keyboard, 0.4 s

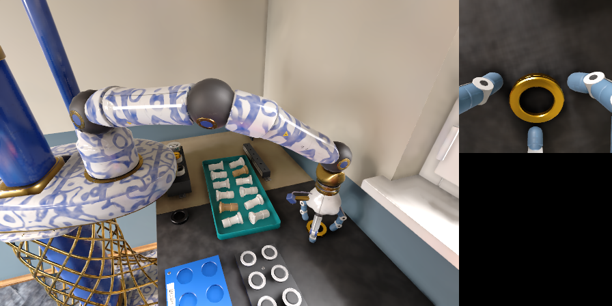R 248 558 468, 0 100 0, 53 -1 85, 76, tips 0 -46 146, 40 23 146, -40 23 146. Base. Camera 1354, -1 53 85, 100 3 0

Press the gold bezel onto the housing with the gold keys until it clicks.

> f1 x10 thumb 0 5 0 index -5 -2 0 middle 4 -2 0
